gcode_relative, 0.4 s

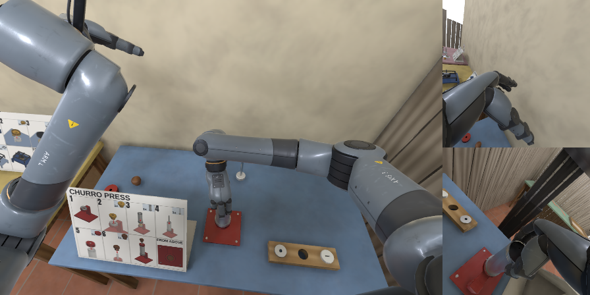R 442 -74 1033, 0 0 -100, -100 6 0, 44, tips 16 12 123, 26 72 125, 6 72 124, -13 40 64. L 600 132 1499, 74 -45 -50, -58 -80 -13, 96, tips 17 13 122, 29 -106 124, 6 -107 125, -18 -107 121. Base. Camera 129 -13 1657, 67 -11 -74, -17 -99 0

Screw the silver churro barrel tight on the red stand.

T1 G91 G1 X0.9 Y4.3 Z-0.6 A-0.1 B-0.2 C-48.6 S28.8
T1 M100 (thumb) 0.8 1.2 -0.1
T1 M100 (index) 0.0 -3.8 -1.5
T1 M100 (middle) 0.0 -1.9 -0.3
T1 M100 (ring) -0.1 0.1 -4.9
